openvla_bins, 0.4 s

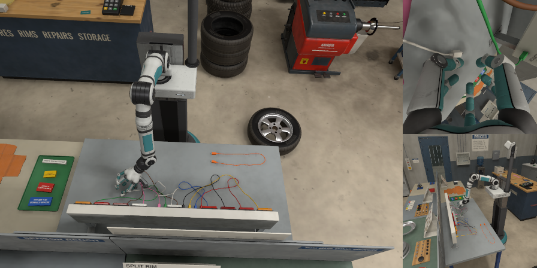R -451 303 1537, -66 69 29, -73 -52 -44, 50, tips 0 -33 146, 31 -10 146, 19 27 147, -19 26 146, -31 -10 147. Base. Camera 2393, 4 -54 -84

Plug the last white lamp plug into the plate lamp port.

123 156 141 127 130 129 78 128 129 128 127 129 128 128 128 128 128 127 128 129 129 128 128 128 128
